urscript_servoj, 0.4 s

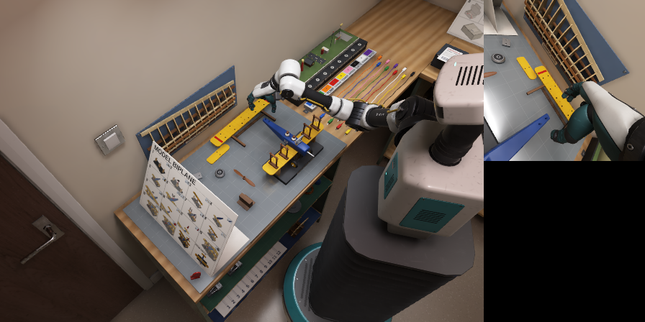R joints 18 37 104 33 -86 12, 495 -413 1031, -6 -1 -100, 100 -7 -6, 72, tips 15 3 124, 24 90 125, 6 90 125, -10 40 66, -21 39 60. Torso joints 449. Base. Camera 300 541 2071, 17 -54 -82, -97 -24 -4
servoj([0.3077, 0.6496, 1.8232, 0.5690, -1.5011, 0.2091])
rq_move(65)
set_thumb([0.015, 0.003, 0.124])
set_index([0.024, 0.090, 0.125])
set_middle([0.006, 0.090, 0.125])
set_ring([-0.010, 0.040, 0.066])
set_little([-0.021, 0.039, 0.060])
set_torso([0.449])
set_base([0.000, 0.000, 0.0000])

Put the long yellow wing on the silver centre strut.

servoj([0.3982, 0.5288, 1.4865, 0.3024, -1.3048, 0.3239])
rq_move(66)
set_middle([0.006, 0.089, 0.125])
set_base([0.000, 0.000, -0.0006])
